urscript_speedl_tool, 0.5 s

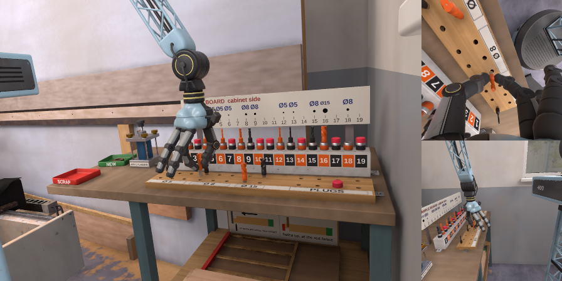R -57 240 851, -2 100 -2, -80 -3 -59, 7, tips 0 -16 175, 30 112 167, 0 14 178, -30 113 167. Base. Camera 311, -2 20 98, 99 10 0

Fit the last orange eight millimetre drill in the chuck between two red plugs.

speedl(in_tool([0.134, -0.153, -0.082, 0.00, 0.00, 0.00]), a=5)
rq_move(255)
set_thumb([0.000, 0.000, 0.000])
set_index([0.000, -0.022, 0.014])
set_middle([0.000, 0.000, 0.000])
set_ring([0.000, -0.019, 0.010])
set_base([0.000, 0.000, 0.000])
